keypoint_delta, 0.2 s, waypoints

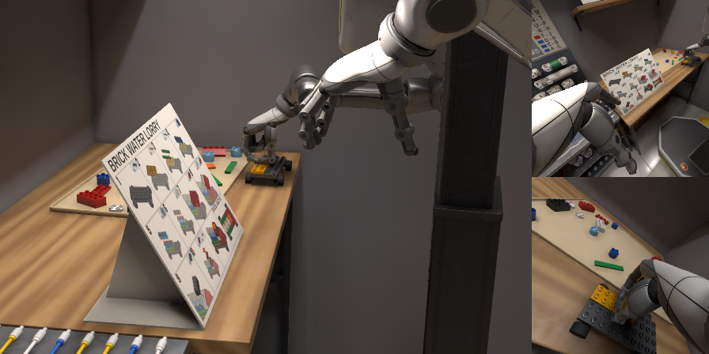R -5 535 1832, 0 100 0, -98 0 20, 0, tips 18 43 121, 20 58 122, 7 47 75, -11 44 68. L 127 234 929, 15 94 30, 90 0 -44, 104, tips 9 10 133, 25 -112 135, 6 -113 135, -11 -113 131. Base. Camera 578, 1 30 95, 100 -2 0

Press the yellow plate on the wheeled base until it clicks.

R497488504527500492472500503t495474504i496527504m500499503r500499504 L500499500500501501500499500i500500500 B500500500
